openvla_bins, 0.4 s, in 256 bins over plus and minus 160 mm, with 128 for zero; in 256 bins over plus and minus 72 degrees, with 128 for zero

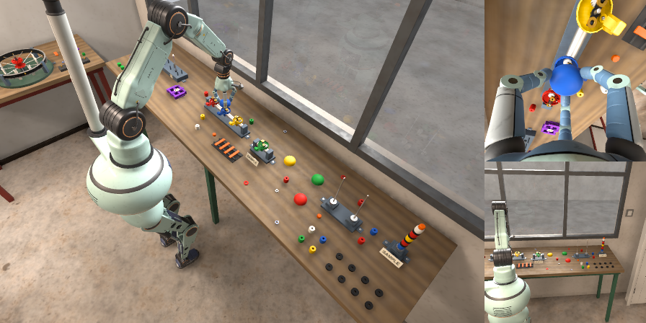R -87 -306 1437, 0 64 77, -83 43 -36, 50, tips 0 -31 146, 30 17 146, -28 17 146. Base. Camera 1021, 0 -64 -76

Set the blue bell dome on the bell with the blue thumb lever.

128 130 130 128 128 128 62 128 128 128 128 128 128 128 128 128 128 128 128
